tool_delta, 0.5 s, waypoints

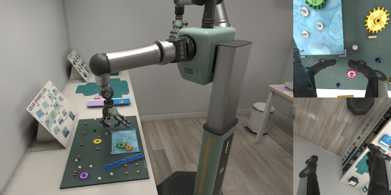R 264 256 1740, 0 100 0, -72 0 -69, 126, tips 0 -75 145, 23 74 147, 0 74 147, -23 74 147. L -206 697 1050, 6 100 0, -100 6 -2, 27, tips 0 23 129, 23 -102 129, 0 -21 131, -23 -103 129. Base. Camera 744, 1 42 91, 100 -1 0

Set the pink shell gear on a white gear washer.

R500500500 L427538507499501514501t500500500i500501501m500500500r500500500 B500500500
